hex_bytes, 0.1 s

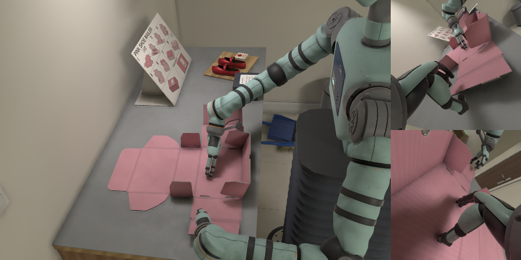R -14 924 896, -12 99 1, -27 -2 -96, 81, tips 13 -7 102, 18 89 104, 4 88 106. L -49 894 599, -7 97 24, 27 25 -93, 29, tips 13 -11 91, 13 -69 91, 5 -37 62. Base. Camera 937, -5 64 76, 100 8 0

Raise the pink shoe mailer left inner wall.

8008008008008008000008008008008008008008008008007F7838889800800800A1E800800800800800800800800800800800800
